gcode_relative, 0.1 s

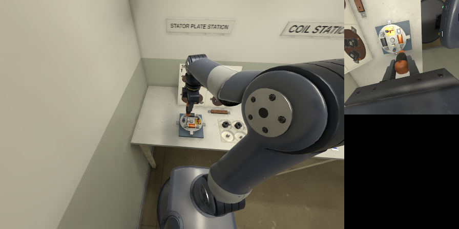R 418 109 1083, -1 -1 -100, -99 -14 1, 31. Base. Head 6 53. Camera 15 161 1531, 60 6 -79, 10 -100 0

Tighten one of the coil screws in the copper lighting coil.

G91 G1 X0.3 Y-0.8 Z-0.3 A0.1 B0.1 C12.3 S0.0
